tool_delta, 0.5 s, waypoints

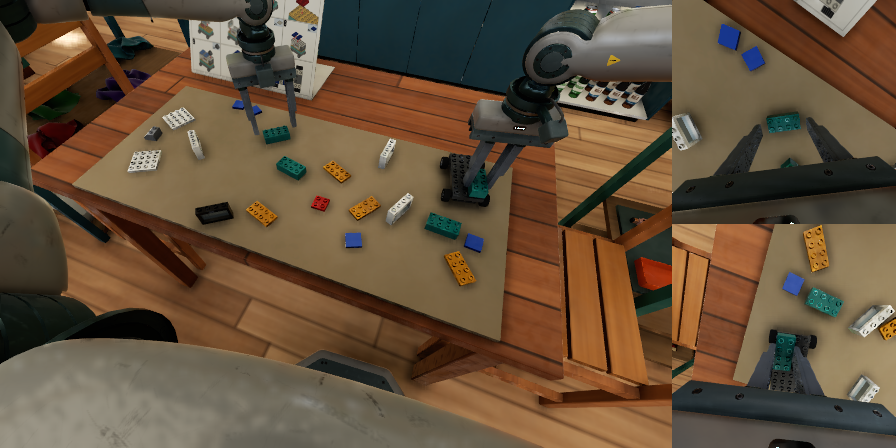R 294 449 399, 1 100 1, -98 0 18, 30. L -151 459 590, 0 100 0, 95 0 32, 82. Base. Camera 514, 0 84 54, 100 0 0

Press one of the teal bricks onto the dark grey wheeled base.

R501500498500501500490 L500500500 B500500500
